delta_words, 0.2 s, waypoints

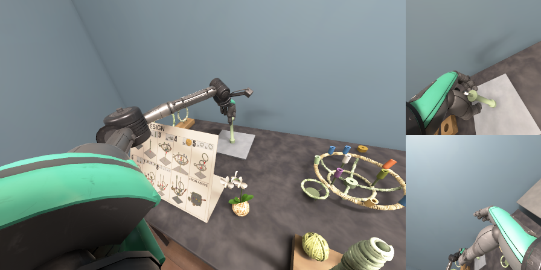R 432 -12 0, -58 -4 81, 81 5 58, 96, tips 15 -12 123, 21 106 124, 4 106 125, -13 107 122, -28 104 102. L 84 371 622, 1 100 -1, -32 -1 -95, 30, tips 15 -24 124, 24 -69 125, 6 -69 125, -10 -40 66, -21 -39 59. Base. Head 48 28. Camera 523, -9 57 81, 99 15 0

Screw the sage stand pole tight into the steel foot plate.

R right 0 tipaway 0 L right 1 ccw 26 tipleft 1 open 1t500501500i500499499m500501500r500500500l500500500 B500500500 E500500
